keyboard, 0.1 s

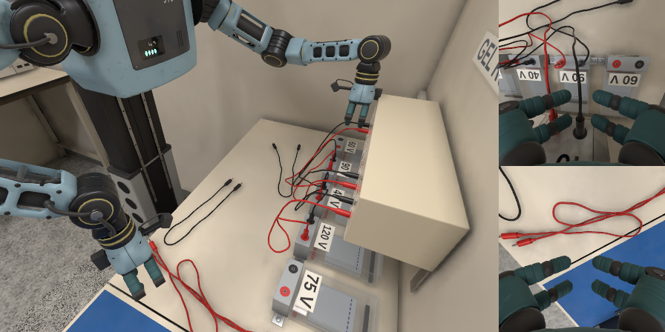R -214 493 249, 13 99 -6, 60 -13 -79, 24, tips 19 -20 109, 19 20 109, -19 20 109, -19 -20 109. L 318 391 676, -5 99 -13, 44 14 89, 24, tips 19 20 109, 19 -20 109, -19 -20 109, -19 20 109. Base. Camera 580, -1 63 78, 100 2 0

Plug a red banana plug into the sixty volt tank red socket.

R> d8 w13 i2 e1 l1 x16 index 0 -1 -1 middle 0 -1 -1 ring 0 1 -1 L> a10 r10 w5 x1
